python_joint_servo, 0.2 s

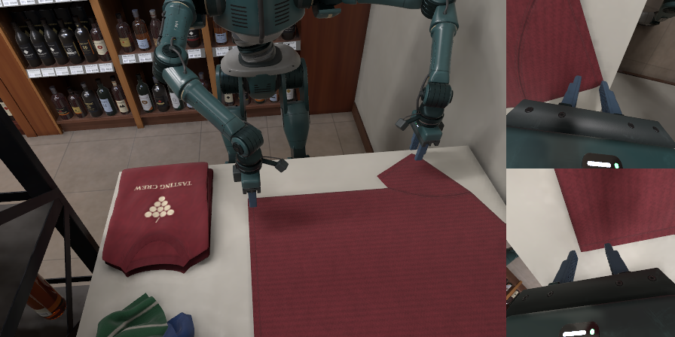R joints 84 8 -109 53 -83 71 -45, 572 -68 851, 0 0 -100, 100 0 0, 51. L joints 91 67 -118 86 -88 63 -71, 451 439 844, 0 0 -100, -100 0 0, 35. Torso joints 418. Base. Camera 1237 -53 1678, -68 -1 -73, 6 100 -6
right.servo_j([1.470, 0.140, -1.902, 0.928, -1.442, 1.240, -0.788])
right.gripper.move(0.051)
left.servo_j([1.590, 1.163, -2.057, 1.502, -1.527, 1.100, -1.248])
left.gripper.move(0.035)
torso.move(0.418)
base.move(0.000, 0.000, 0.000)

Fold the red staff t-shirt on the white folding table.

right.servo_j([1.434, 0.124, -1.909, 0.889, -1.454, 1.212, -0.804])
right.gripper.move(0.035)
left.servo_j([1.557, 1.144, -2.059, 1.479, -1.528, 1.067, -1.249])
